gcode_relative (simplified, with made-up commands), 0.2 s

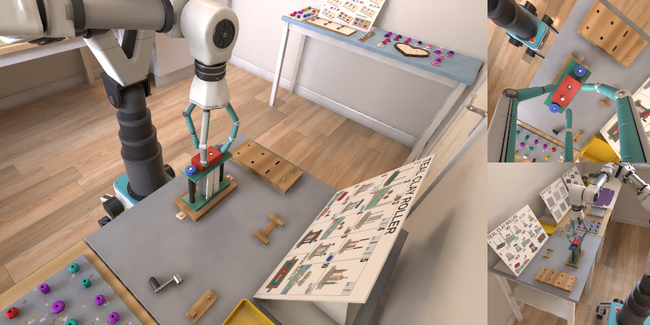R 478 -85 177, 0 0 -100, 100 6 0, 61, tips 0 -37 199, 32 18 200, -32 18 200. Base. Camera 835 -450 637, -41 60 -69, 76 64 10

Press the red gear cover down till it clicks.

G91 G1 X1.1 Y-0.3 Z-0.2 A0.0 B-0.2 C-1.4 S60.9
